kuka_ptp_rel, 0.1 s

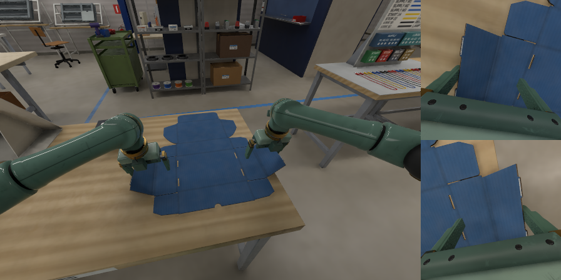R joints 78 53 -78 98 101 -94 -107, 537 -288 894, 18 4 -98, 0 -100 -4, 110. L joints 77 31 -75 95 98 -106 -85, 536 129 894, 17 -5 -99, 0 -100 5, 110. Torso joints 304. Base. Head -11 42. Camera 160 -15 1346, 73 -14 -67, -18 -98 0

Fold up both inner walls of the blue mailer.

R: PTP_REL {A1 0.76, A2 -0.46, A3 -0.10, A4 0.67, A5 0.64, A6 -0.98, A7 1.48}
L: PTP_REL {A1 0.83, A2 -0.89, A3 -0.20, A4 -0.23, A5 0.77, A6 -0.67, A7 1.00}
